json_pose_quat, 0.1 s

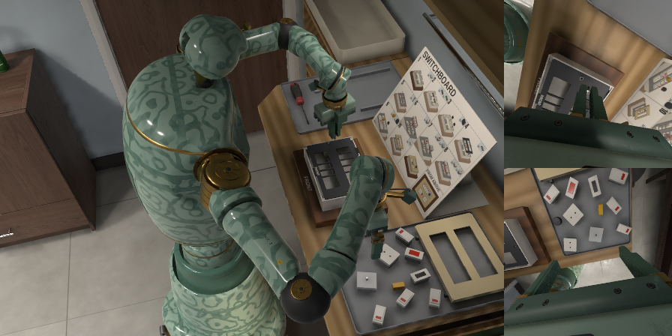R 384 -337 197, 0 0 -100, 0 -100 0, 110. L 440 75 124, 1 1 -100, 98 22 1, 8. Base. Camera 85 -1005 1242, 6 67 -74, 97 -21 -11
{"right": {"position": [0.384, -0.337, 0.197], "rotation": [0.001, 1.000, -0.001, -0.001], "gripper": 0.110}, "left": {"position": [0.440, 0.075, 0.124], "rotation": [0.001, -0.625, -0.781, -0.007], "gripper": 0.008}, "base": [0.000, 0.000, 0.000]}

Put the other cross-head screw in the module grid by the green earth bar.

{"right": {"rotation": [0.000, 1.000, -0.001, -0.001]}, "left": {"position": [0.434, 0.020, 0.124], "rotation": [-0.002, -0.499, -0.867, -0.005], "gripper": 0.000}}
